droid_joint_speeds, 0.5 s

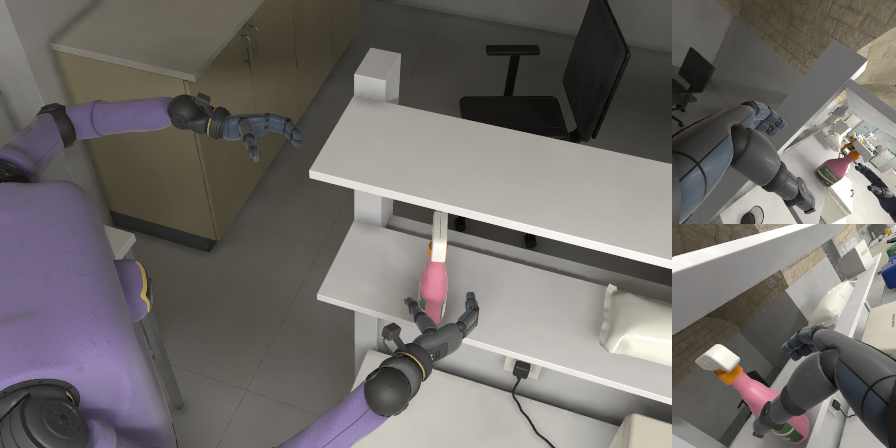R joints 38 13 -5 81 -126 43 -130, 664 -199 137, 41 90 -16, 91 -41 0, 83, tips 17 -11 104, 26 92 107, 7 92 107. L joints 45 64 -41 109 81 -25 79, 535 241 191, 24 -95 -22, -96 -26 7, 83, tips 17 11 104, 26 -92 107, 7 -92 107. Torso joints 734. Camera 213 -823 1143, 27 63 -73, 91 -41 -2

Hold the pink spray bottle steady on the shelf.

[0.08, -0.02, -0.35, -0.35, 0.13, -0.42, -0.07, 0.00, 0.000, 0.000, 0.000, 0.000, 0.000, 0.000, 0.000, 0.000, 0.000, 0.00, 0.00, 0.00, 0.00, 0.00, 0.00, 0.00, 0.00, 0.000, 0.000, 0.000, 0.000, 0.000, 0.000, 0.000, 0.000, 0.000, 0.001]
